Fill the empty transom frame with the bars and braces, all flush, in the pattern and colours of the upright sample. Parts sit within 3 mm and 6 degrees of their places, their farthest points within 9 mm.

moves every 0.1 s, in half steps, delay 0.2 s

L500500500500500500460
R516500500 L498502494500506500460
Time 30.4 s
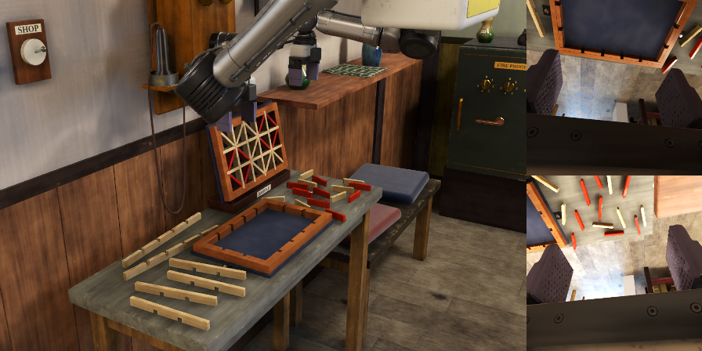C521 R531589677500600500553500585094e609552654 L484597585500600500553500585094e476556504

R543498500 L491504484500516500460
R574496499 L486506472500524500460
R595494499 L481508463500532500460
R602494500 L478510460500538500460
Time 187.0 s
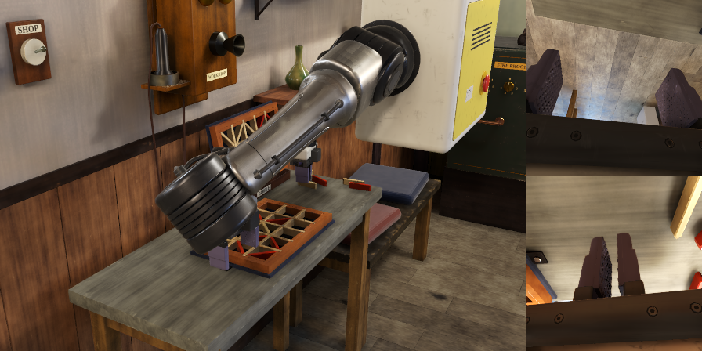C521 R531658653500600499543500590011e608586667 L486638499501600501552499585094e481576418

R513516536501514499500
R503512516500508500500
R501504504
hold
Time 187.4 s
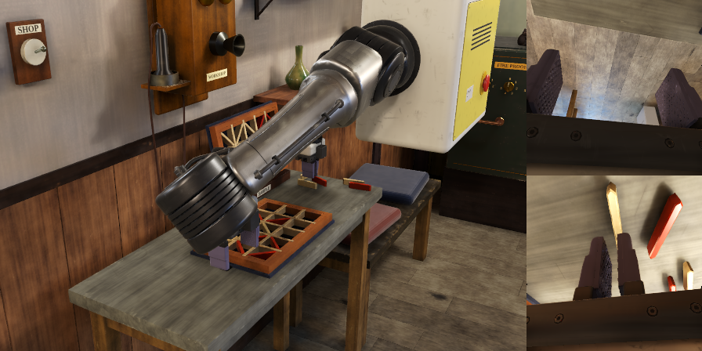C521 R537660667500600500558500582011e612583667 L486638499501600501552499585094e481576418

hold
R497506503500500500513
R494510502
R493510504
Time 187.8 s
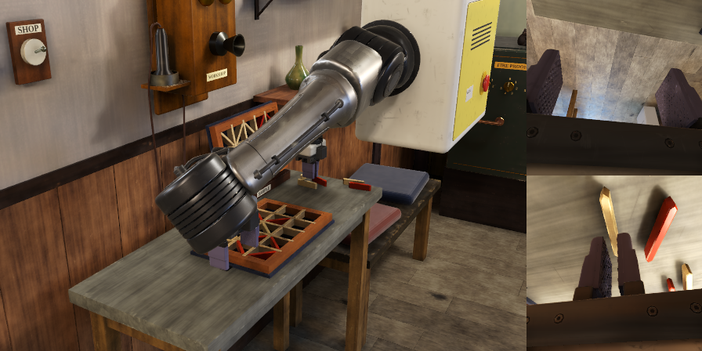C521 R537661668500600500559500581011e613584667 L486638499501600501552499585094e481576418

R494510505
R493510507
R493512504
R496518501
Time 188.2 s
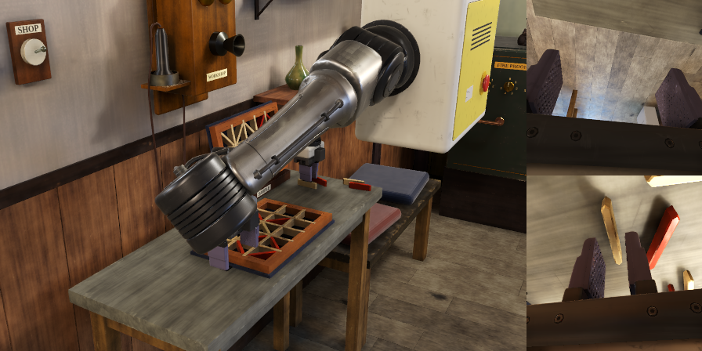C521 R536663668500600500559500581024e611585667 L486638499501600501552499585094e481576418

R500524500
R500518500
hold
hold
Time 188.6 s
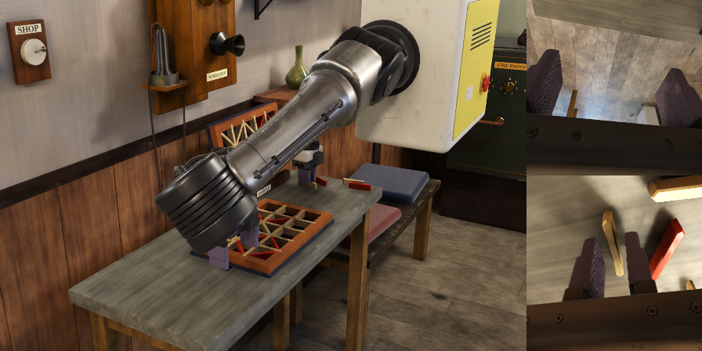C521 R535667669500600500559500581024e609587666 L486638499501600501552499585094e481576418

hold
R500500500500500500476
hold
hold
hold
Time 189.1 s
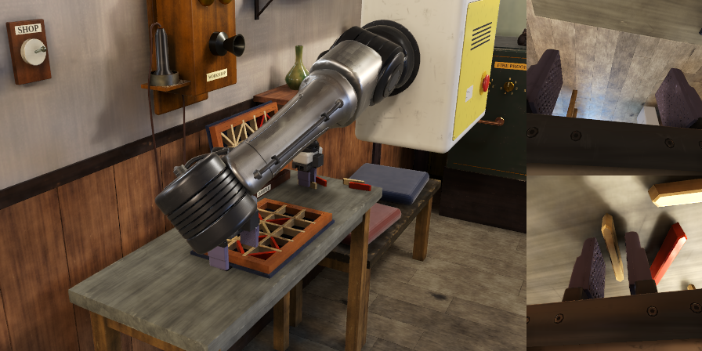C521 R535668669500600500559500581024e609587666 L486638499501600501552499585094e481576418

hold
hold
hold
hold
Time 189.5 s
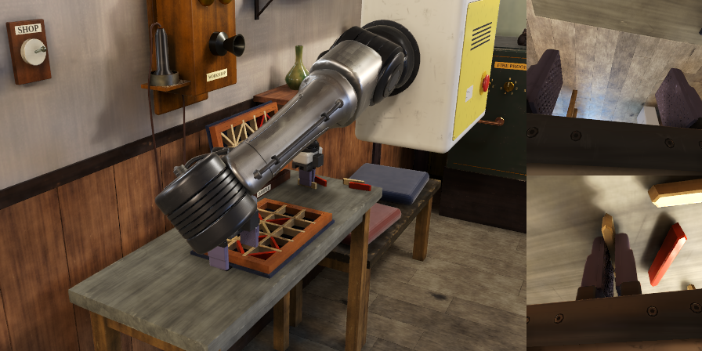C521 R535668669500600500559500581007e609587666 L486638499501600501552499585094e481576418

R500470500
R499442496500498500500
R494440476500492500500
R489460446499484499500
R484480415500478500500e484502500
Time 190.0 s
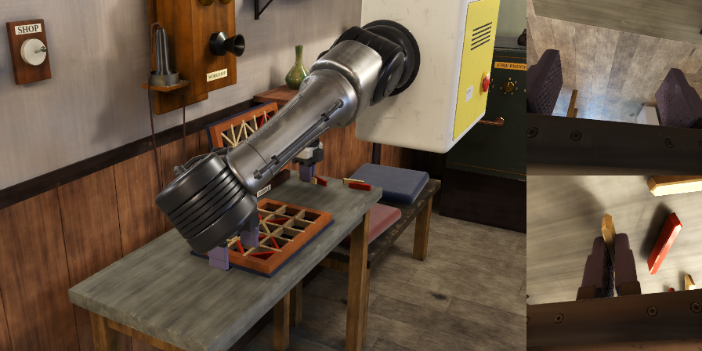C521 R534662669499600500558500581007e610585667 L486638499501600501552499585094e481576418

R478492397500474500500
R477498392500472500500
R477500392499474499500
R478500394499474499500
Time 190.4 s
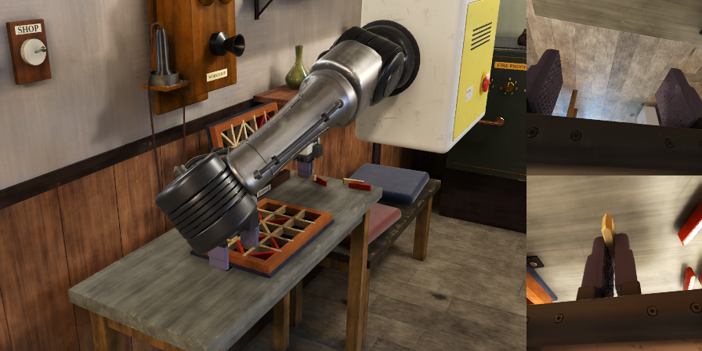C521 R531656653500600500545500589007e608585667 L486638499501600500552499585094e481576418

R477502392500472500500
R475500394500472500500
R477500392500474500500e441532475
R478500394500474500500e437530471
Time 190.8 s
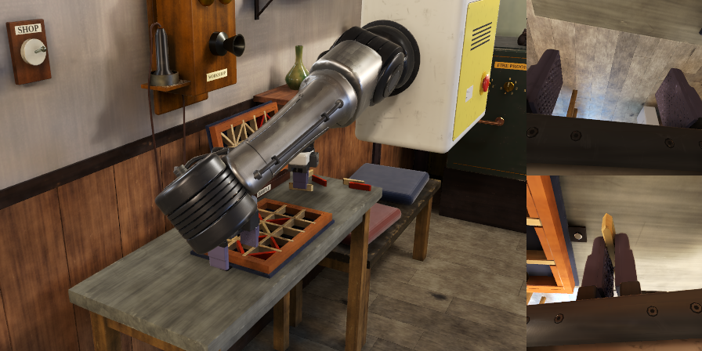C521 R526656630500600500527500596007e599592663 L486638499501600501552499585094e481576418

R478500394500474500500
R477500395497474500500
R478500394497474500500
R478502394500474500500
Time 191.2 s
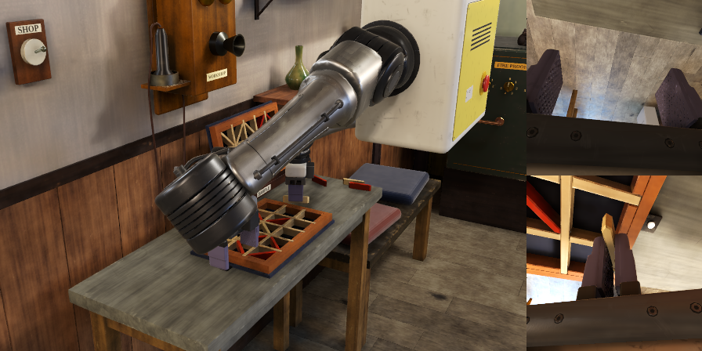C521 R522656607500600501507499600007e586599656 L486638499501600501552499585094e481576418

R477504395500474500500
R480508408500476500500
R483512427500480500500
R491516454500486500500e469508471
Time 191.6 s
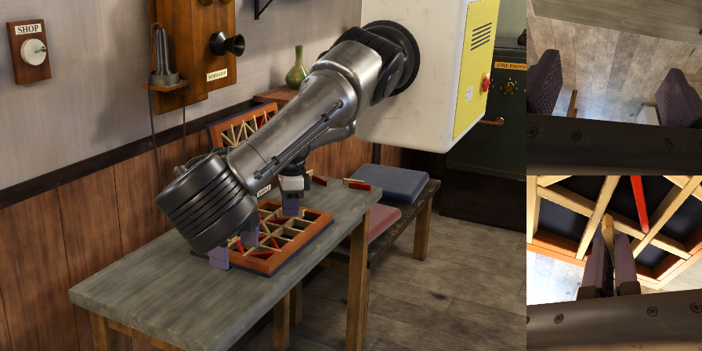C521 R517656585500600500488500599007e571606645 L486638499501600500552499585094e481576418

R496516477500492500500
hold
hold
hold
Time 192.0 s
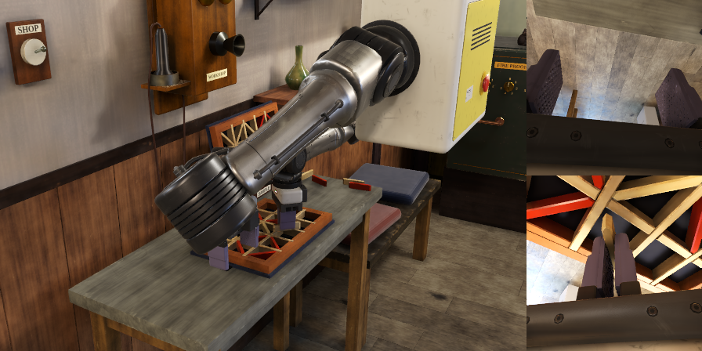C521 R514659573500600500477500597007e564609638 L486638499501600500552499585094e481576418

R501504501
R501510501499500501500
R501510501
R500510500
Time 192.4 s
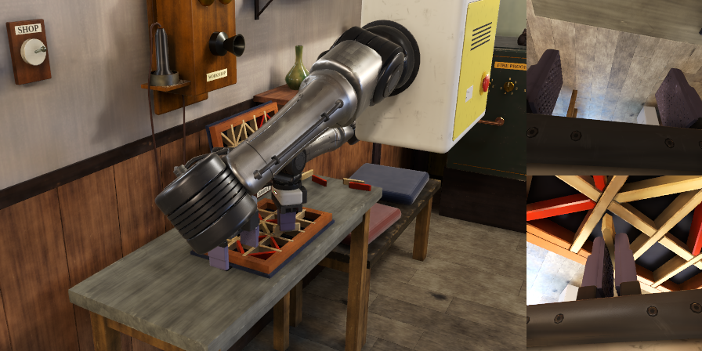C521 R514660573500600500477500597007e564609638 L486638499501600501552499585094e481576418

R500518500
R500528500
R503528500
R504522502
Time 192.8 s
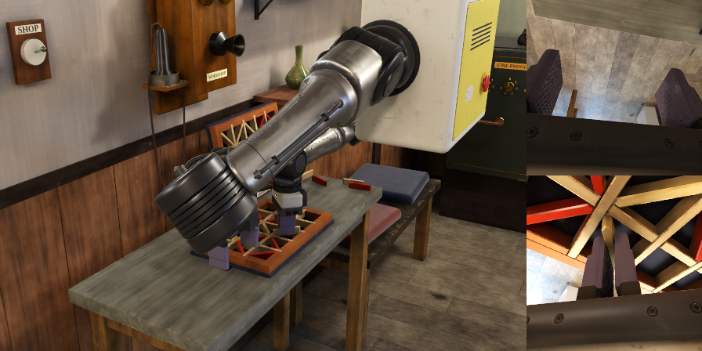C521 R514663573500600499477500597007e565610637 L486638499501600501552499585094e481576418

R501512501
R499504501
hold
hold
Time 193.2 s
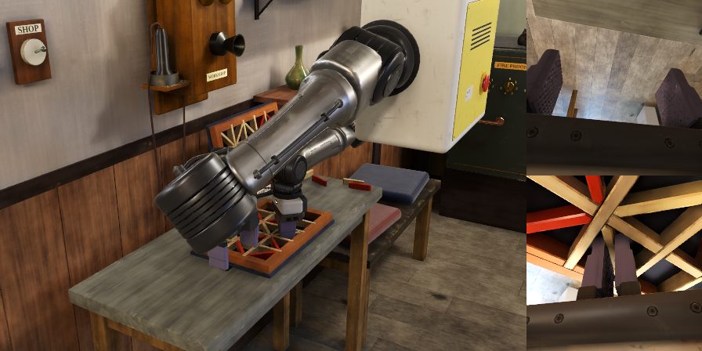C521 R514666573500600499477501597007e566611637 L485638499501600501552499585094e481576418

hold
R500500500
hold
hold
hold
R500500500500500500510
R500500500500500500504
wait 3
